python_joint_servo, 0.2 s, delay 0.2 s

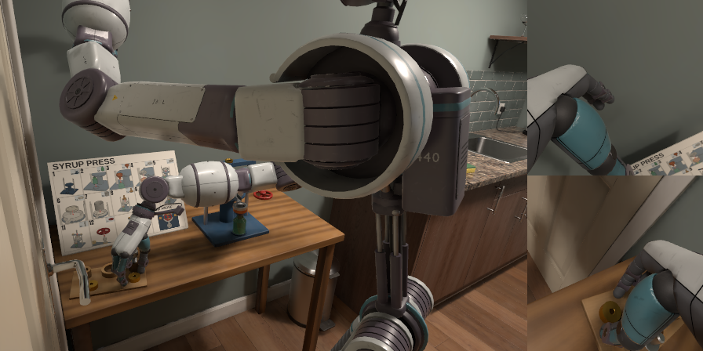R joints 59 13 -71 80 73 -61 -46, 580 193 29, 1 1 -100, -16 99 0, 27, tips 22 25 153, 22 90 154, 8 54 93. L joints 92 12 -34 73 43 -100 15, 861 47 619, 0 0 -100, -94 33 1, 119, tips 21 14 152, 30 -130 154, 6 -130 154. Torso joints 547. Base. Camera -184 685 705, 52 -77 -37, -80 -59 8
right.servo_j([1.023, 0.230, -1.232, 1.400, 1.280, -1.061, -0.811])
right.gripper.move(0.027)
right.move_thumb(0.022, 0.025, 0.153)
right.move_index(0.022, 0.090, 0.154)
right.move_middle(0.008, 0.054, 0.093)
left.servo_j([1.598, 0.216, -0.596, 1.271, 0.747, -1.742, 0.259])
left.gripper.move(0.119)
left.move_thumb(0.021, 0.014, 0.152)
left.move_index(0.030, -0.130, 0.154)
left.move_middle(0.006, -0.130, 0.154)
torso.move(0.547)
base.move(0.000, 0.000, 0.000)

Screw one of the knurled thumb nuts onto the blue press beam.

right.servo_j([1.021, 0.231, -1.232, 1.401, 1.279, -1.059, -0.812])
right.gripper.move(0.019)
right.move_thumb(0.021, 0.031, 0.153)
right.move_index(0.022, 0.086, 0.154)
right.move_middle(0.008, 0.055, 0.093)
left.servo_j([1.599, 0.216, -0.596, 1.270, 0.747, -1.742, 0.258])
left.move_thumb(0.021, 0.013, 0.152)
